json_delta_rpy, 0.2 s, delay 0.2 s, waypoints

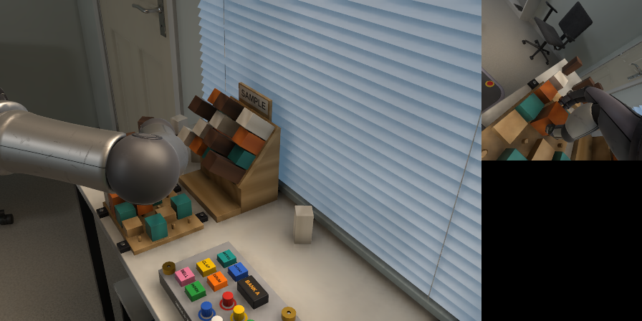R 342 -44 803, -1 2 -100, 3 100 2, 31, tips 12 17 104, 20 60 105, 5 60 105, -8 36 47. Base. Camera 53 -878 1390, 48 71 -51, 83 -56 0

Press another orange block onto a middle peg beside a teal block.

{"arm": {"position": {"x": 0.1, "y": 0.1, "z": -4.5}, "rotation": {"roll": 0.0, "pitch": -0.1, "yaw": 0.0}, "grip": 0.21, "thumb": {"thumb_x": 0.8, "thumb_y": 16.9, "thumb_z": -3.9}, "index": {"index_x": -1.2, "index_y": -7.6, "index_z": -1.6}, "middle": {"middle_x": -0.8, "middle_y": -8.5, "middle_z": -2.2}, "ring": {"ring_x": 0.0, "ring_y": -0.4, "ring_z": 0.3}}, "base": {"forward": -0.2, "left": -0.5, "turn_left": 0.0}}
